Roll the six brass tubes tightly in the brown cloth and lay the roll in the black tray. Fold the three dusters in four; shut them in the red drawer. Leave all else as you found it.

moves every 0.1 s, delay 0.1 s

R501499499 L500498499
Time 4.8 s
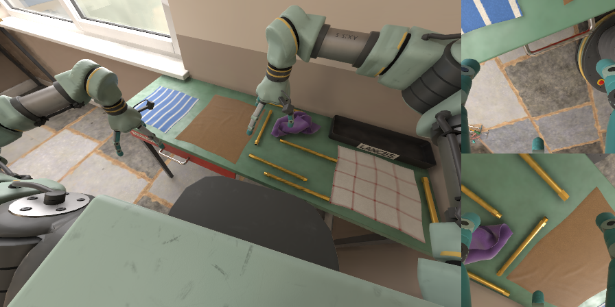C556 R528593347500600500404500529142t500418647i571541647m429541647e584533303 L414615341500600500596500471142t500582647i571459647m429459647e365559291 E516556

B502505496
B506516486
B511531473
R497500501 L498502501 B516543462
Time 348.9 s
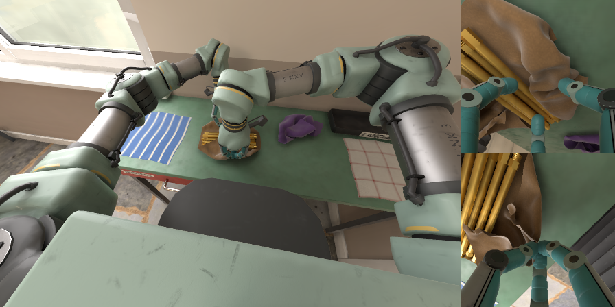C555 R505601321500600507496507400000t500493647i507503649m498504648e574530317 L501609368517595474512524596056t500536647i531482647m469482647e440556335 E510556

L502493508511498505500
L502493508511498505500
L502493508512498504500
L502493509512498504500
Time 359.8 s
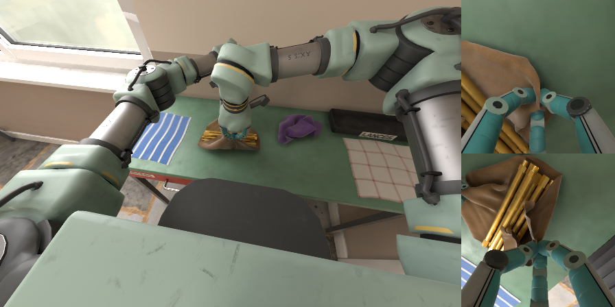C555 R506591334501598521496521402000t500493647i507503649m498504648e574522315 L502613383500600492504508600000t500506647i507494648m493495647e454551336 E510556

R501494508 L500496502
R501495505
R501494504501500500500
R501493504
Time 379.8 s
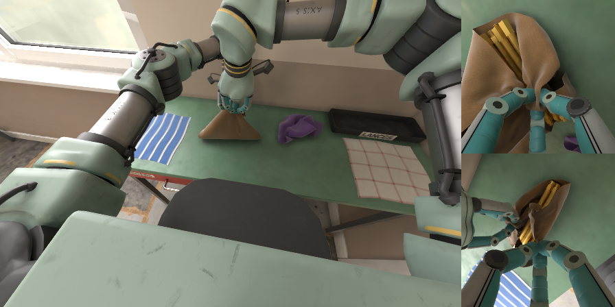C555 R507576349501597526496526403000t500493647i507503649m498504648e573513313 L501600370498591459504541591000t500506647i507494648m493495647e461543336 E510556

hold
hold
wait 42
R500498497 L500498496
R500498495 L499497494501500500500
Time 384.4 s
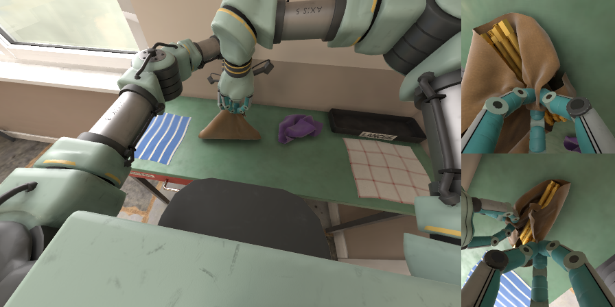C555 R507576349501597526496526403000t500493647i507503649m498504648e573513313 L501600370498591459504541591000t500506647i507494648m493495647e461543336 E510556

R500499493 L499497491
R500499491 L498497488502500500500
R499500490 L498497487
R499500489 L498497486502500500500
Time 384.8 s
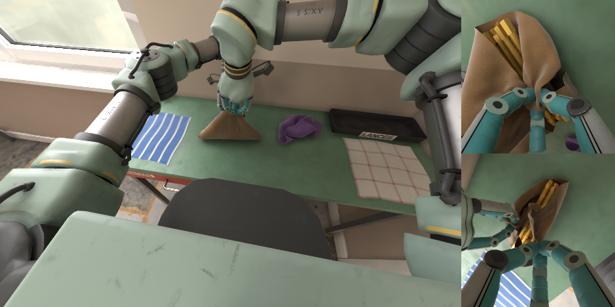C555 R507576347501597526496526403000t500493647i507503649m498504648e573513313 L501600368498592460504540592000t500506647i507494648m493495647e458543336 E510556

R499500489 L499496486
R500500489 L499497486502500500500
R500500489 L499498487
R500500489e501501500 L499499487502500500500e489509500
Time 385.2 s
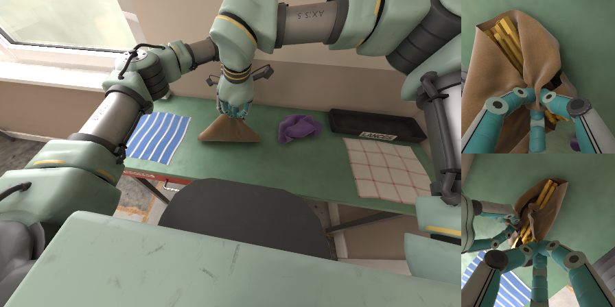C555 R506577344501597526496526403000t500493647i507503649m498504648e574513312 L500599364498593462504538593000t500506647i507494648m493495647e452544336 E510556

R499500489e501504501 L499500487
R499500489e501504501 L499500487502500500500
R499500489e501506502 L499501488
R500500489e501504501 L499501488
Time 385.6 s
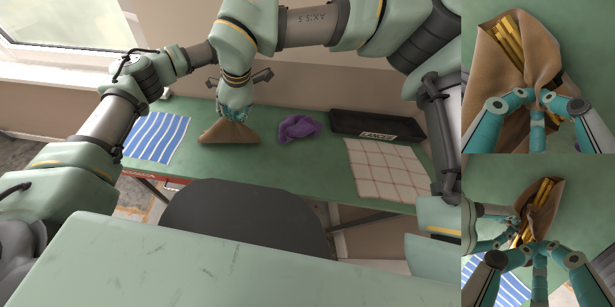C555 R506577341501597526496526403000t500493647i507503649m498504648e574513313 L500600361498593464504536593000t500506647i507494648m493495647e447546336 E510556

R500500490 L500501489501500499500
R500500492 L499501491
R500499494
L500499496
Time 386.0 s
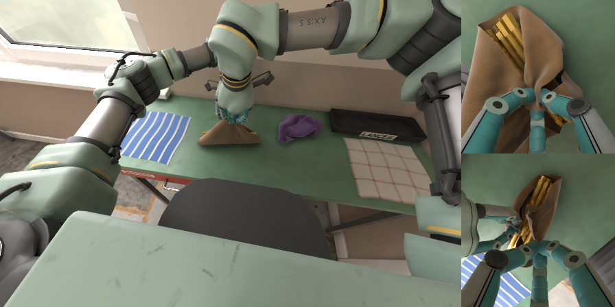C555 R506578338501597526496526403000t500493647i507503649m498504648e574514313 L500600358499594465504535594000t500506647i507494648m493495647e444548336 E510556

hold
hold
hold
hold
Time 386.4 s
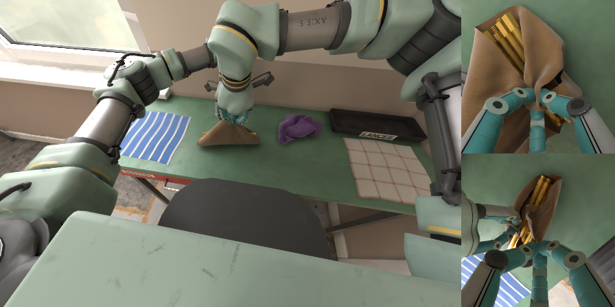C555 R506577338501597526496526403000t500493647i507503649m498504648e574513313 L500600357499594465504535594000t500506647i507494648m493495647e444548336 E510556

hold
hold
hold
hold
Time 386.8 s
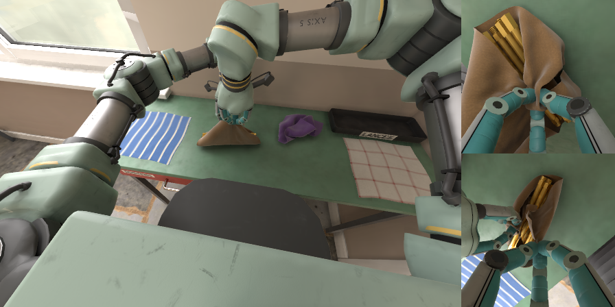C555 R506578338501597526496526403000t500493647i507503649m498504648e574513313 L500600357499594465504535594000t500506647i507494648m493495647e444548336 E510556

hold
hold
hold
hold
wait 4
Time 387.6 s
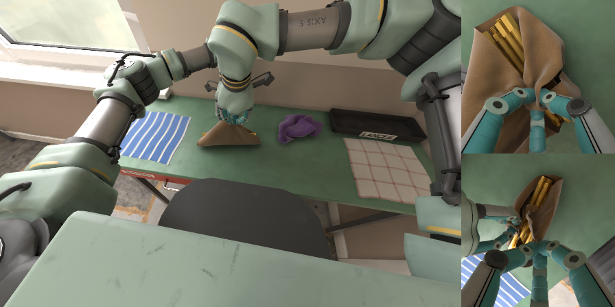C555 R506578338501597526496526403000t500493647i507503649m498504648e574513313 L500600357499594465504535594000t500506647i507494648m493495647e444548336 E510556

hold
hold
hold
hold
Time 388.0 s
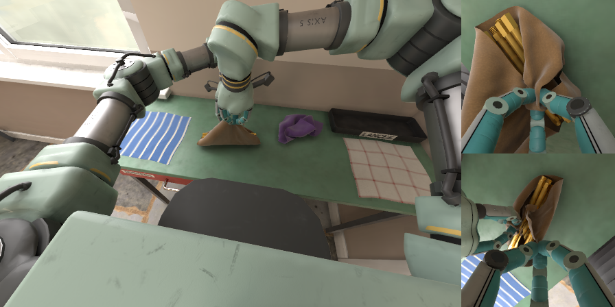C555 R506578338501597526496526403000t500493647i507503649m498504648e574513313 L500600357499594465504535594000t500506647i507494648m493495647e444548336 E510556

hold
hold
hold
hold
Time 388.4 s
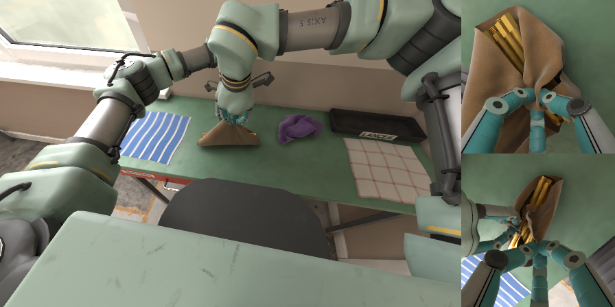C555 R506578338501597526496526403000t500493647i507503649m498504648e574513313 L500600357499594465504535594000t500506647i507494648m493495647e444548336 E510556

hold
hold
hold
hold
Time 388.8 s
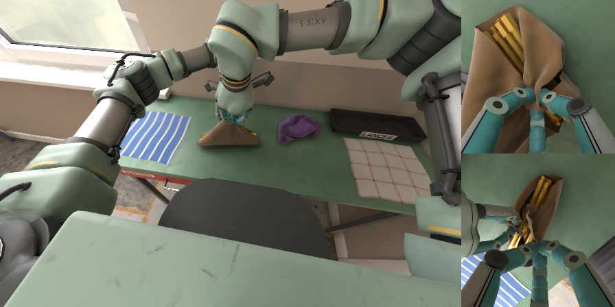C555 R506578338501597526496526403000t500493647i507503649m498504648e574513313 L500600357499594465504535594000t500506647i507494648m493495647e444548336 E510556

hold
hold
hold
hold
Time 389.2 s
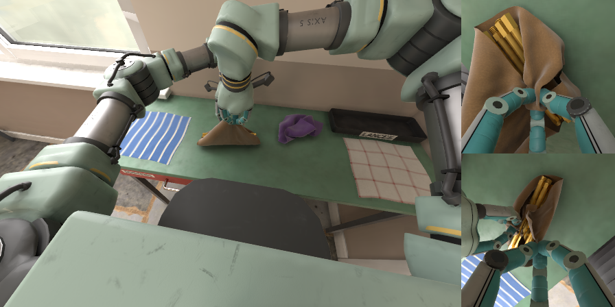C555 R506578338501597526496526403000t500493647i507503649m498504648e574513313 L500600357499594465504535594000t500506647i507494648m493495647e444548336 E510556

hold
hold
hold
hold
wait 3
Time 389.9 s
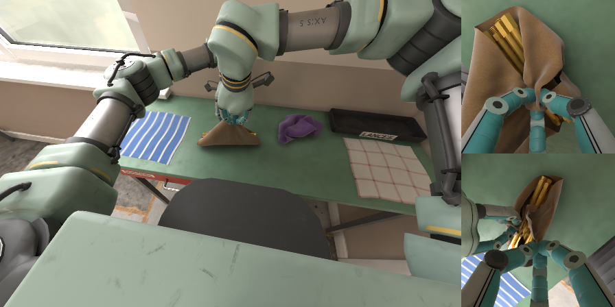C555 R506578338501597526496526403000t500493647i507503649m498504648e574513313 L500600357499594465504535594000t500506647i507494648m493495647e444548336 E510556

hold
hold
hold
hold
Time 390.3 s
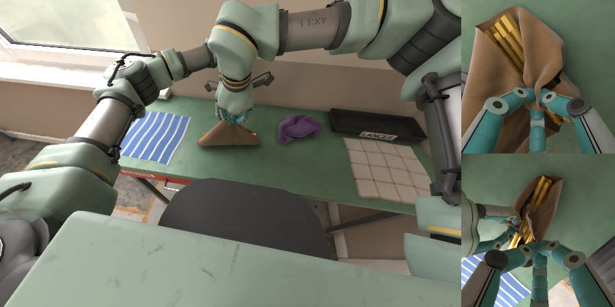C555 R506578338501597526496526403000t500493647i507503649m498504648e574513313 L500600357499594465504535594000t500506647i507494648m493495647e444548336 E510556

hold
hold
hold
hold
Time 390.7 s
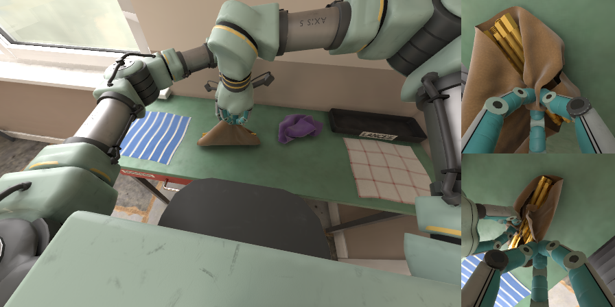C555 R506578338501597526496526403000t500493647i507503649m498504648e574513313 L500600357499594465504535594000t500506647i507494648m493495647e444548336 E510556

R500499498 L500500498
R500500498 L500501497
R500502497 L500502495
R500504496 L500502494
R500505494 L500502493
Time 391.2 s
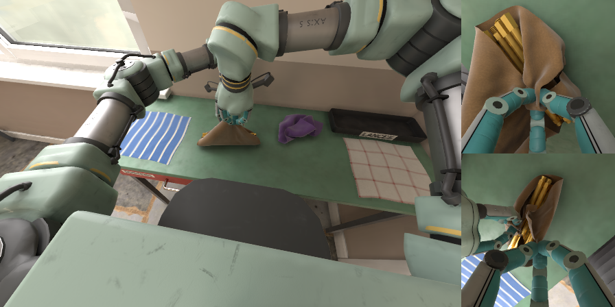C555 R506578338501597526496526403000t500493647i507503649m498504648e574514313 L500601357499594465504535594000t500506647i507494648m493495647e443549336 E510556

R500505493 L500502492
R500504493 L500502491
R500503493 L500502491
R500502492 L500502491
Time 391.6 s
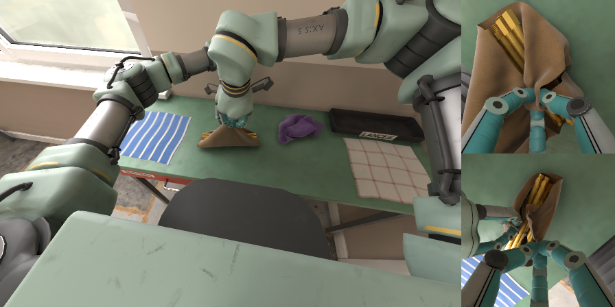C555 R506580336501597526496526403000t500493647i507503649m498504648e574515313 L500602355499594465504535594000t500506647i507494648m493495647e442550336 E510556

R500501491 L500501491
R500500491 L500501491
R500500491 L500501491
R500500491 L500502491
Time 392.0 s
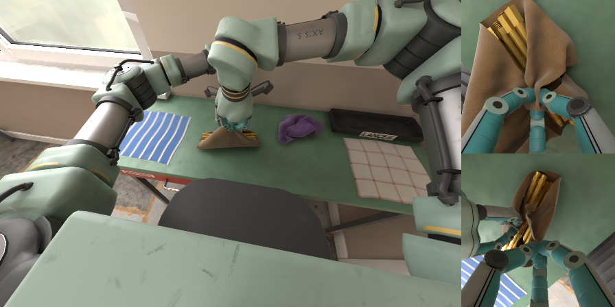C555 R506581334501597526496526403000t500493647i507503649m498504648e574515313 L500603353499594465504535594000t500506647i507494648m493495647e441551335 E510556

R500501491 L500503492
R500501491 L500503492
R500501491 L500503492
R500501491 L500503492
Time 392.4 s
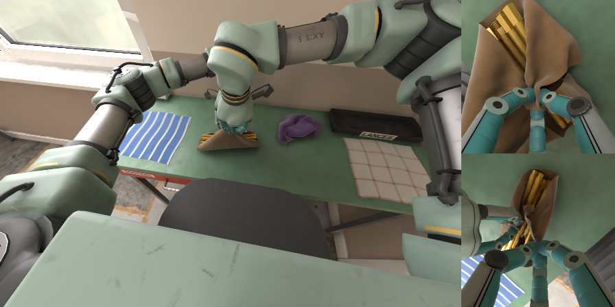C555 R506581332501597526496526403000t500493647i507503649m498504648e574515313 L500604350499594465504535594000t500506647i507494648m493495647e440553335 E510556

R500501491 L500504492
R500501492 L500503493
R500500494 L500502494
hold
